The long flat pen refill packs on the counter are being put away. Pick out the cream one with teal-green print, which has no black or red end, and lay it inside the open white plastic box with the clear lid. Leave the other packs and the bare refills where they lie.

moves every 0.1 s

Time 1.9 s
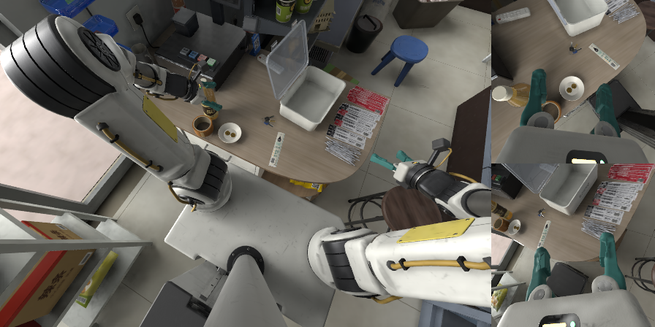C569 R603635309482561577598510515072e571540247 L476638365568568529526516405072e447545298

R500499499 L500499499
L508500503499496500500
L520501510497491501500
L532503515496486502500
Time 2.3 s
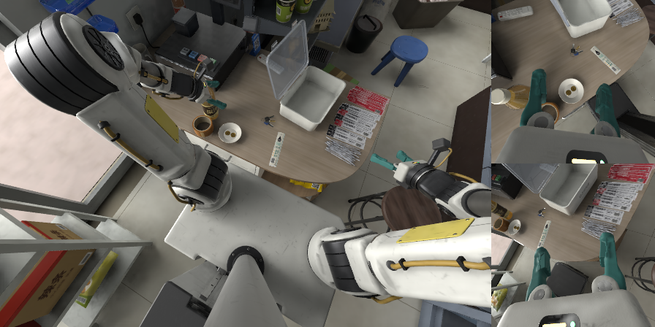C569 R603635309482561577598510515072e571540247 L481639368565569532532514406072e449545298

L538504517495482503500
L541505515493480504500
L541507511492480504500
L540508505492480504500
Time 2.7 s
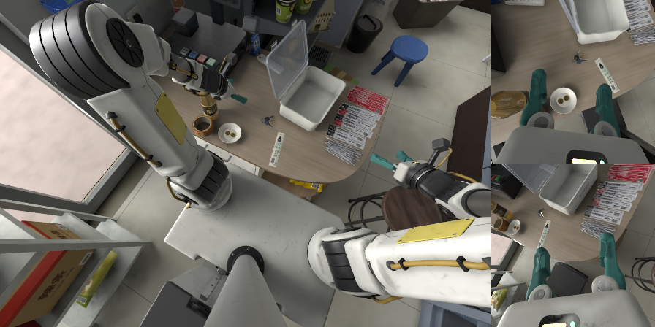C569 R603635309482561577598510515072e570540247 L496641373552575540554507416072e454543302

L539509500492480504500
L536509496492482504500
L532508493492485504500
L527508492492486504500
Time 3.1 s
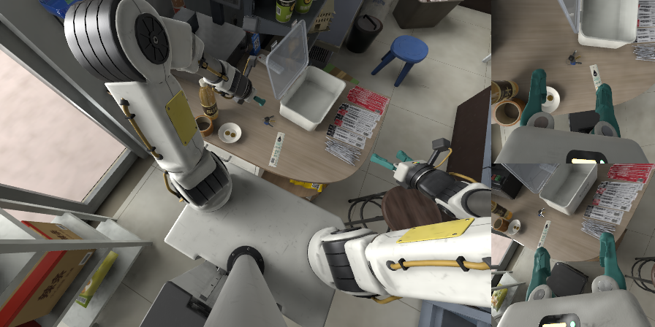C569 R603635309482561577598510515072e570540247 L509645372539582542571502430072e462543306

L523506491494488504500
L519505490495490504500
L517505489495491504500
L516505490495492503500
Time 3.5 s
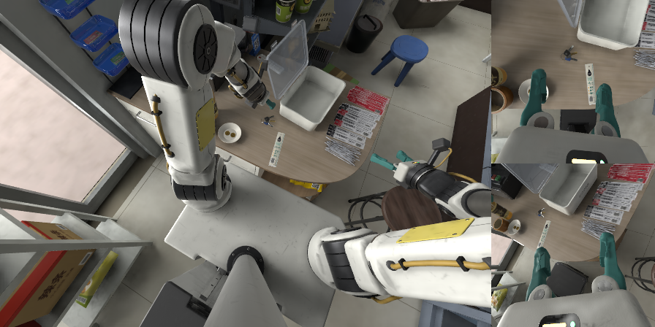C569 R603635309482561577598510515072e570540247 L517648369529587540580501440072e478541305

L516506488495492503465
L516508486494491504500
L517508484494490505500
L518508482494490505500
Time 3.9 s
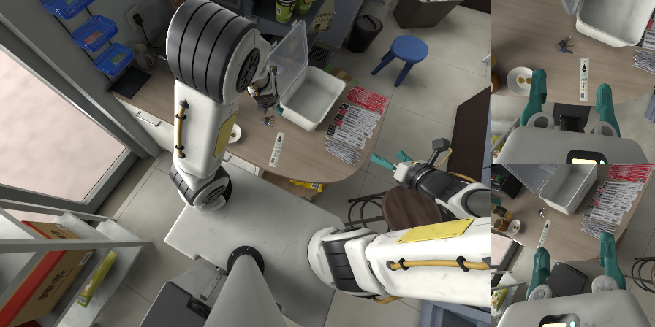C569 R603635309482561577598510515072e570540247 L522650364522591536586500448072e490542301

L520511477492488506500
L522513471491486508500
L521513468491486509500
L520510470492488507500
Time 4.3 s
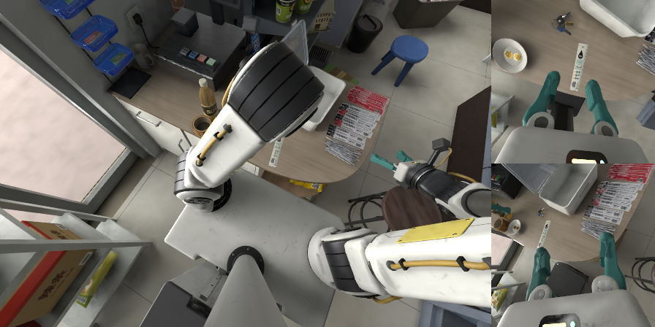C569 R603635309482561577598510515072e570540247 L531656353505596527594505465037e508547290

L514505481495492504500
L506502492
hold
hold
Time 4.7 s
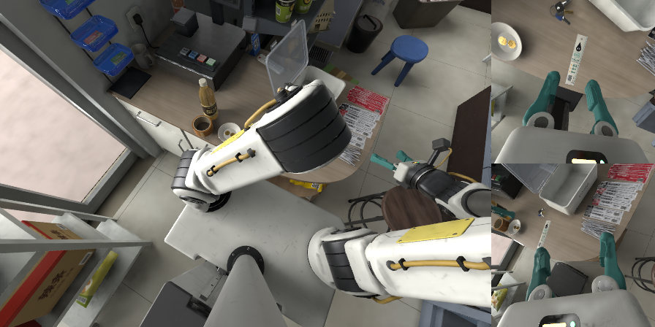C569 R603635309482561577598510515072e570540247 L533657350502597525595506470037e516553282

hold
hold
hold
L498499498
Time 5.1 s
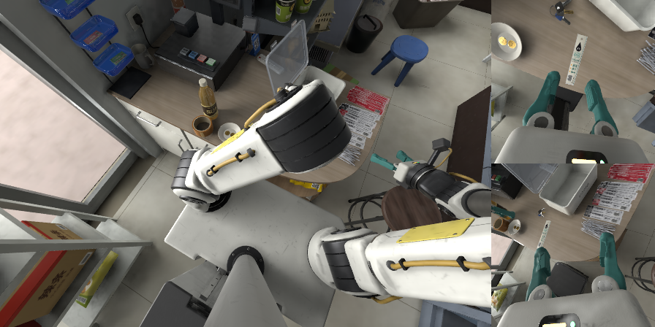C569 R603635309482561577598510515072e570540247 L533657350502597524595506470037e516553282

hold
hold
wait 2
L499500499e502503497
L499503499e502505497
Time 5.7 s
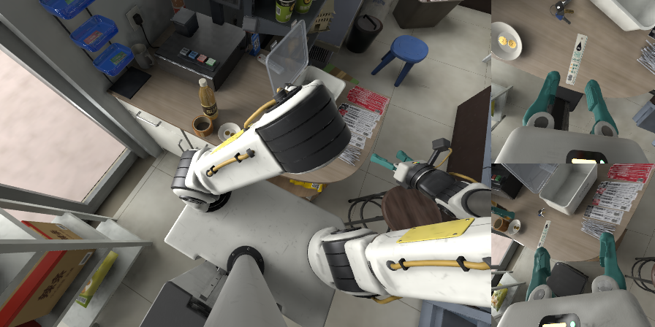C569 R603635309482561577598510515072e570540247 L533657350502597524595506470037e516553281

Re493505498 L499506499e501508498
Re490508498 L499509500e500510500
Re487510497 L498512500e499513500
R498498500e484512497 L498515500e499515500
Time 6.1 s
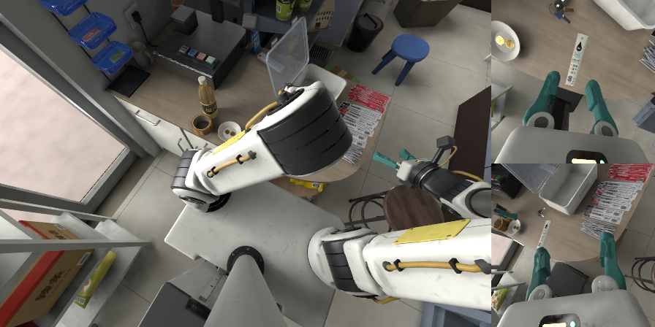C569 R603632309482561577598510515072e567540246 L533657350502597524595506470037e517554281

Re483514497 L499517499e499517499
R499498500e482517496 L499519499e500520499
Re482519496 L499520499e500522499
Re481521496 L499522500e500523500
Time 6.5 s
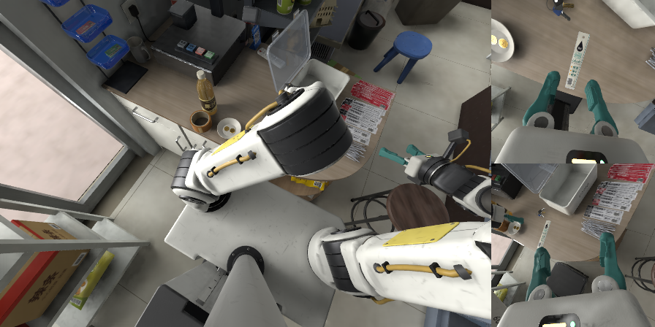C569 R603624309482561577598510515072e560538245 L533657350502597524595506470037e517554281

Re481522496 L499523500e500524500
Re482523496 L499524500e500524500
Re483523496 L499524499e500524500
Re485524497 L499524499e500524500
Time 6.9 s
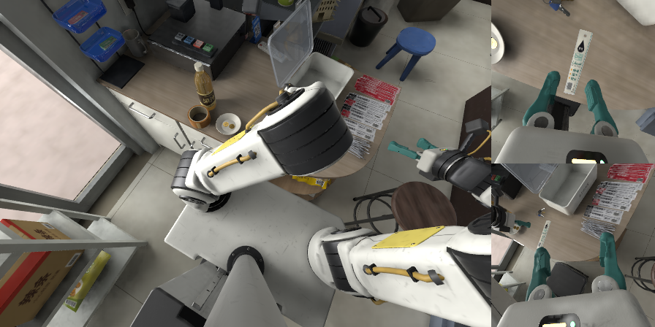C569 R603616309482561577598510515072e553539243 L533657350502597524595506470037e517555281

Re485524497 L499523499e499523500
Re486524497 L499522500e499523500
Re487524497 L499521500e499523499
Re490522498 L499519500e499521499
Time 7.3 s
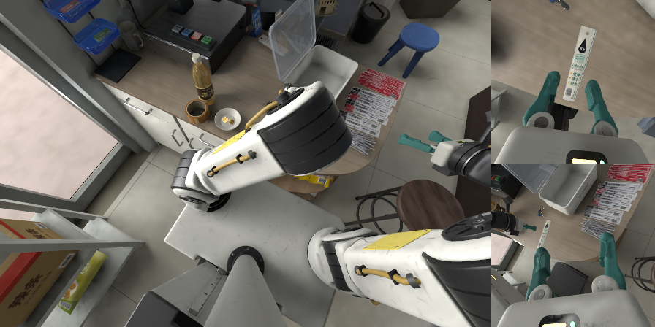C569 R603607309482561577598510515072e547539242 L533657350502597524595506470037e517555281

Re492519499 L499517499e499518499
R499500500e494516499 L499515499e500515500
Re495513499 L499513500e500513500
L499510500e500510500
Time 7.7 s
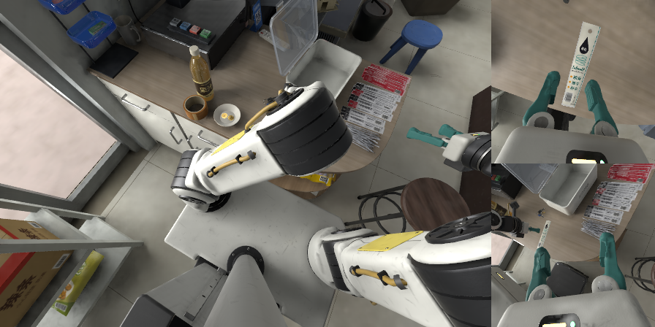C569 R603599309482561577598510515072e544538242 L533656350502597524595506470037e517553281

R499500499 L499506500e500507500
L499503499
hold
hold
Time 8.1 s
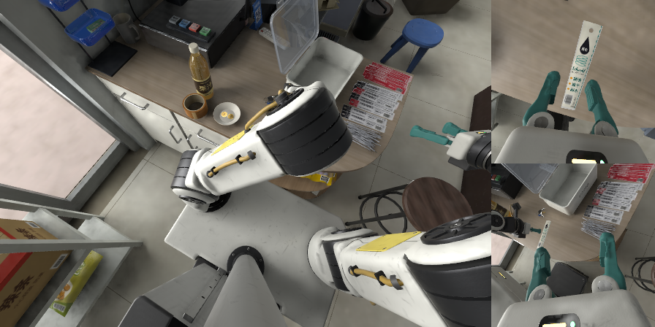C569 R603597309482561577598510515072e543538241 L533656350502597524595506470037e517553281

hold
L502508499495500500500e507507507
L505518498490501499500e515514515
L506527498487501499500
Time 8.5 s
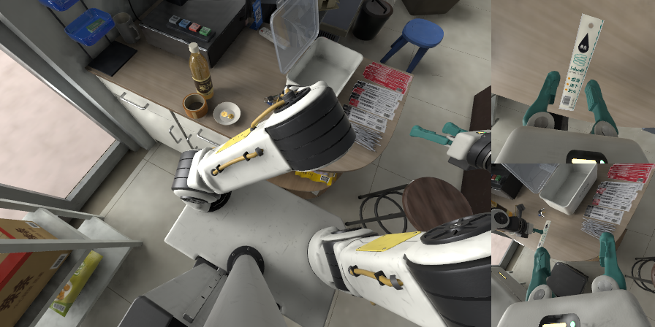C569 R603597309482561577598510515072e544538242 L535661349502599516595503469037e520556284

L505530498488500499500
L503525498492500500500
L501517498
L500507499
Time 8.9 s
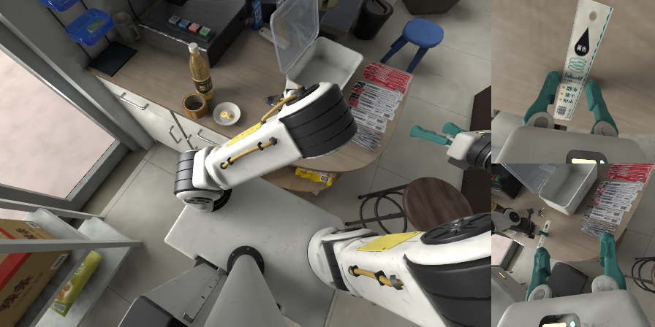C569 R603597309482561577598510515072e543538241 L536670349502600507595501469037e525562290

hold
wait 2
L499501499500500500491
hold
hold
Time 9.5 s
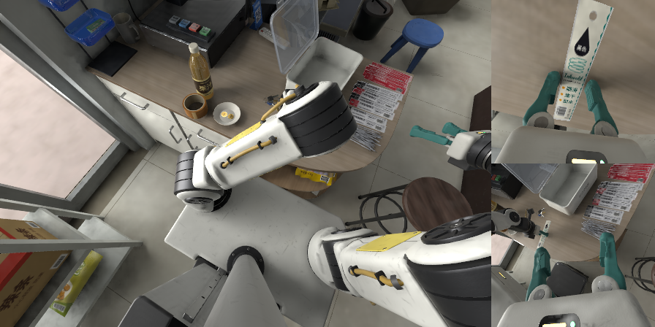C569 R603597309482561577598510515072e544538242 L536670349502600507595500469037e525562291

hold
L498501500
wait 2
L499500500
L499496500
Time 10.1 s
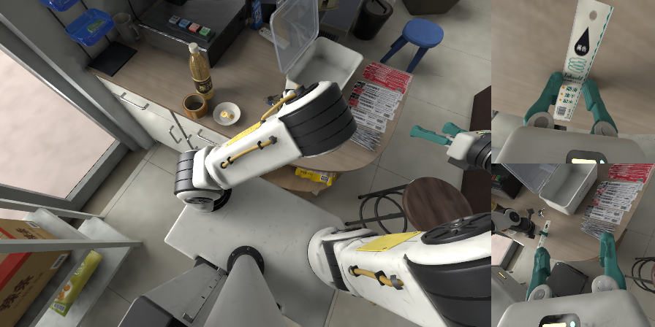C569 R603597309482561577598510515072e543538242 L536670349502600507595500469028e525562291

L499489500
L499477500
L499466499
L499467499
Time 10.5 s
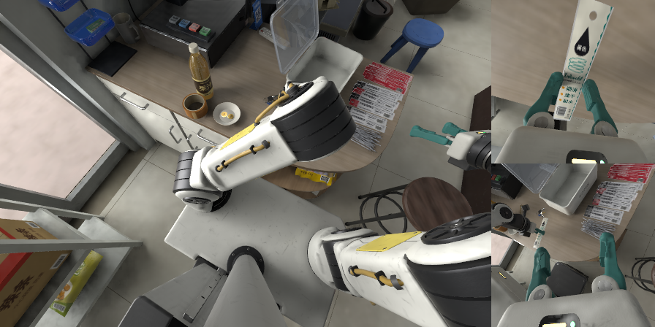C569 R603597309482561577598510515072e543538241 L536662349502600507595500469028e522558288

L499480499
hold
hold
hold
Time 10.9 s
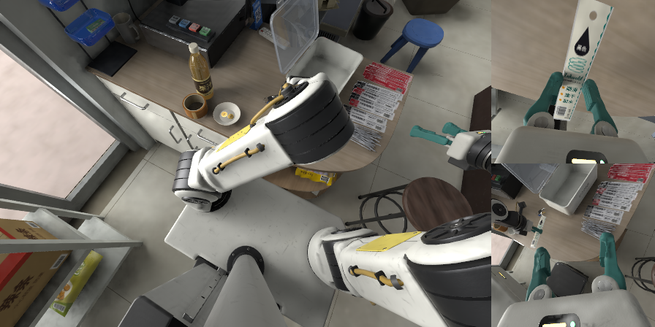C569 R603597309482561577598510515072e543538241 L536657349502600507595500469028e520556286

hold
hold
L506487511503502498500
L513474522505504497500
L519463531508505496500
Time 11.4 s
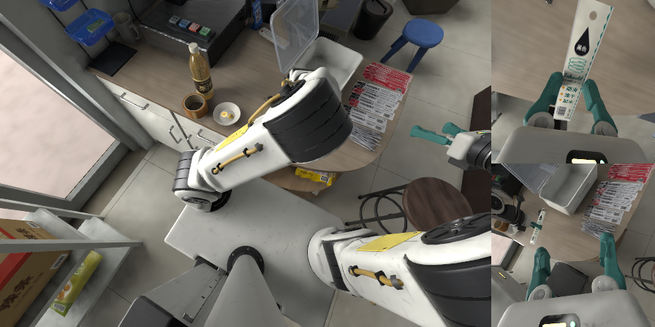C569 R603597309482561577598510515072e544538241 L539651354505599511594499465028e519555286

L521461534508506496500
L524462538509506495500
L525465541509507495500
L528471544510507494500
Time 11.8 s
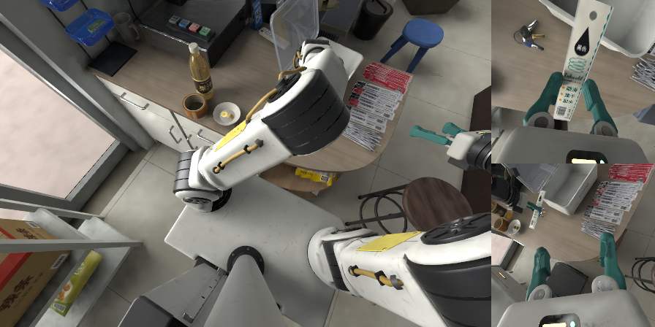C569 R603597309482561577598510515072e543538241 L549638369512597521591498458028e518555289

L529476547510507494500
L531483549510507494500
L531489550510507495500
L532494550510507494500
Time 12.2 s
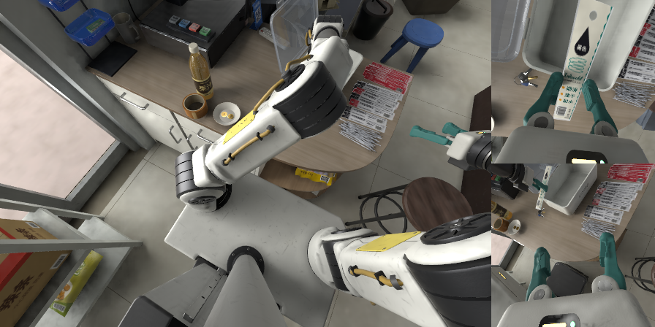C569 R603597309482561577598510515072e543538241 L561632387520593531586499449028e522561299

L532498550509506494500
L532502549509506494500
L530509547508506496500
L521524535504505498500
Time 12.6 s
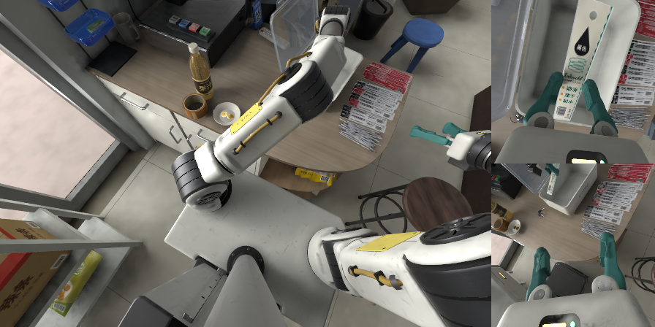C569 R603597308482561577598510515072e543538241 L573634405527588539582500443028e525574313

L512539521499504501500
L503549507495502503500
L498550497493501505500
L495546493493500505500
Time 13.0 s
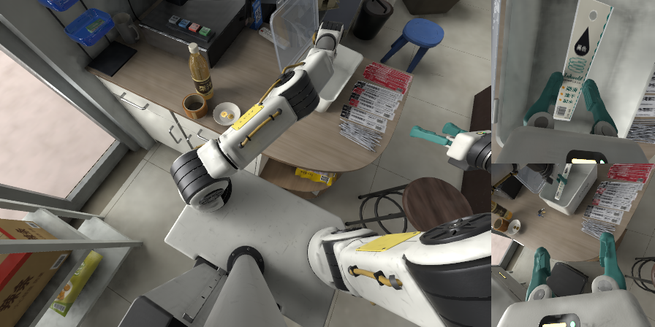C569 R603597308482561577598510515072e543538241 L574651408523592532580500441028e525588323

L495540492494500504500
L494533494495500503500
L495525495496500503500
L497518497497500502500
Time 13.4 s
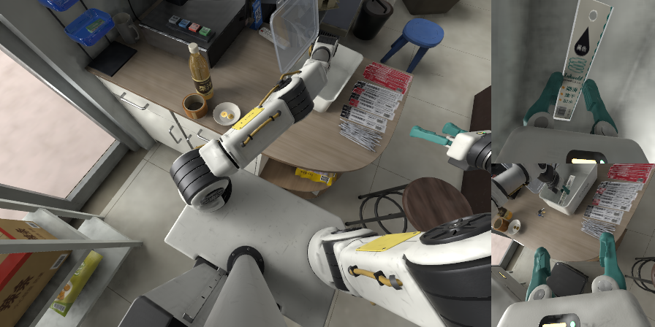C569 R603597308482561577598510515072e543538241 L573663406519595526580500441028e525595326

L499513498499500501509
L499507499
hold
hold
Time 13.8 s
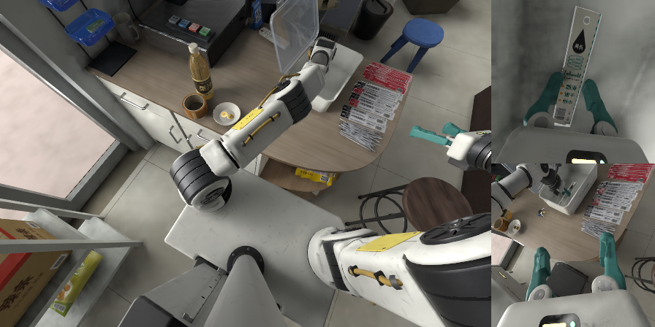C569 R603597308482561577598510515072e543538241 L573667406518595525580500441028e525598327

hold
hold
hold
hold
L498485499502500498500
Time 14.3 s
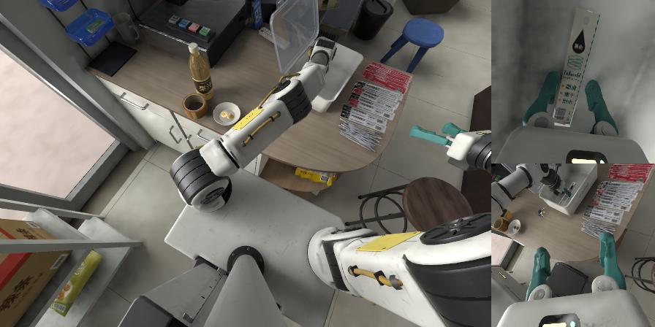C569 R603597308482561577598510515072e543538241 L573666406518595525580500441037e525598327

L498470498504500496500e506474486
L498455497506500495500e506464480
L497450496507500495534e503462478
L494448493508500494500e499457476
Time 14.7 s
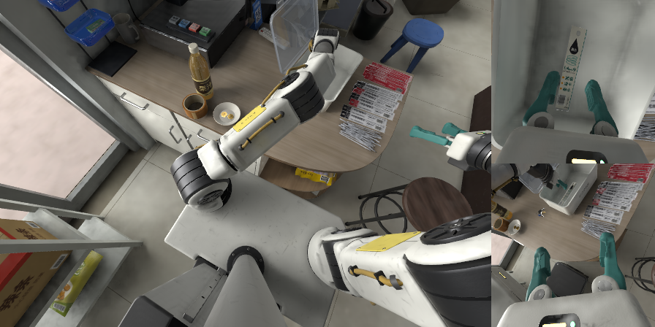C569 R603598308482561577598510515072e543538241 L572650405525591533580500440037e527586320

L491447489508500494500e495454472
L486449483508500494500e491453469
L481453478508500494500
L477460473507500494500
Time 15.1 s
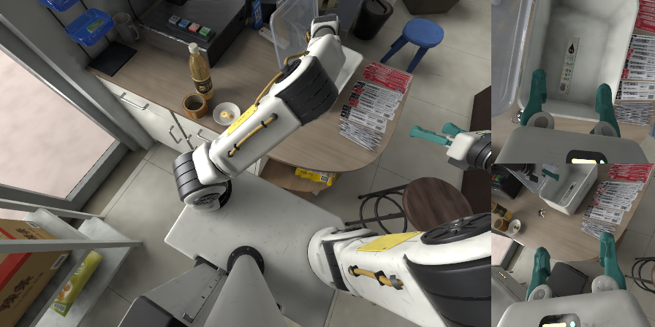C569 R603598308482561577598510515072e543538241 L567632398533584543580499440071e523567308

L475466470506500495500
L476472471506500496500
L479477475505500497500
L487486484503500498500
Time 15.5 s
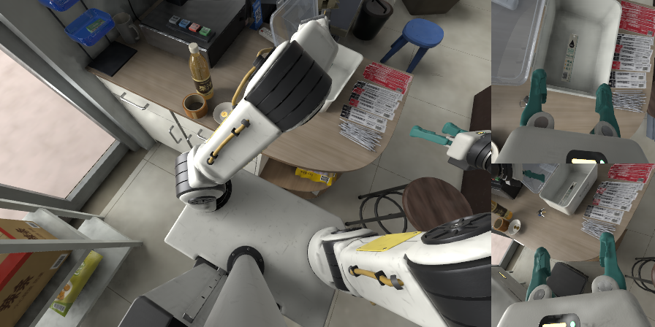C569 R603597309482561577598510515072e544538241 L559621388538579549580499440071e513552297

hold
hold
hold
hold
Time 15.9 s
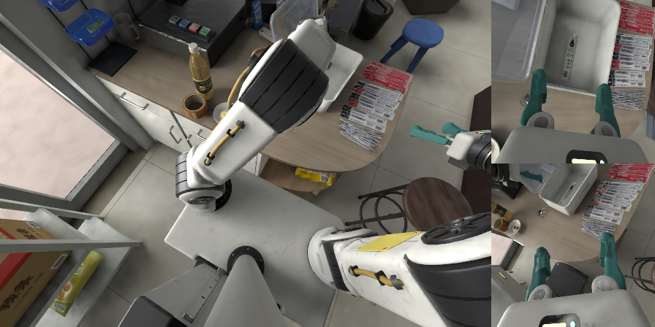C569 R603598309482561577598510515072e543538241 L558621388538579549580499440071e511550295

hold
hold
hold
hold
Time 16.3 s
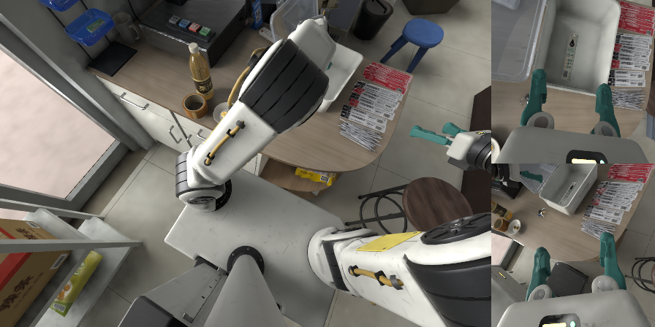C569 R603597309482561577598510515072e543538241 L558621388538579549580499440071e511550295

hold
hold
hold
hold
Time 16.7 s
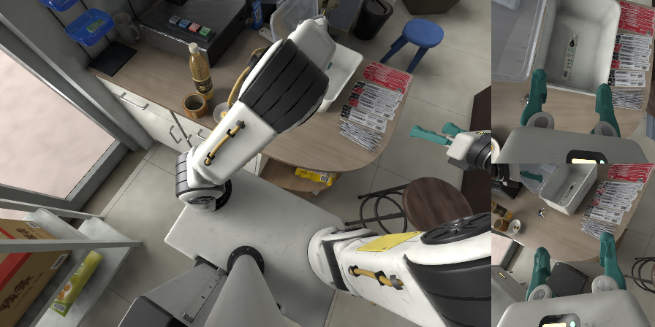C569 R603597309482561577598510515072e543538241 L558621388538579549580499440071e511550295

done
